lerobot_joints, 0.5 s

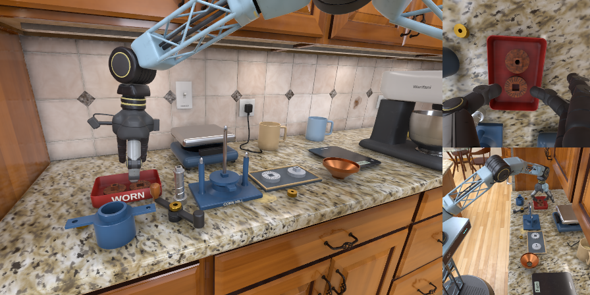R joints -39 59 24 60 -19 60 47, 609 703 975, -2 10 -99, 97 23 1, 54, tips 0 -40 165, 30 106 171, 0 37 167, -30 107 170. Torso joints 544. Camera 24 553 1234, 94 -15 -31, -16 -99 2
{"j1.pos": -39.1, "j2.pos": 59.0, "j3.pos": 24.5, "j4.pos": 60.1, "j5.pos": -18.9, "j6.pos": 60.4, "j7.pos": 47.5, "grip.pos": 35, "thumb_x.pos": 0.0, "thumb_y.pos": -40.2, "thumb_z.pos": 165.4, "index_x.pos": 30.3, "index_y.pos": 106.0, "index_z.pos": 170.6, "middle_x.pos": 0.0, "middle_y.pos": 37.0, "middle_z.pos": 167.0, "ring_x.pos": -30.3, "ring_y.pos": 106.6, "ring_z.pos": 170.3, "t1.pos": 544.3}

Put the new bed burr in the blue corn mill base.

{"j1.pos": -39.1, "j2.pos": 58.6, "j3.pos": 24.5, "j4.pos": 59.8, "j5.pos": -18.8, "j6.pos": 61.1, "j7.pos": 47.4, "grip.pos": 37, "thumb_x.pos": 0.0, "thumb_y.pos": -40.6, "thumb_z.pos": 165.3, "index_x.pos": 30.3, "index_y.pos": 124.4, "index_z.pos": 157.0, "middle_x.pos": 0.0, "middle_y.pos": 38.3, "middle_z.pos": 167.0, "ring_x.pos": -30.3, "ring_y.pos": 124.0, "ring_z.pos": 157.4, "t1.pos": 544.3}
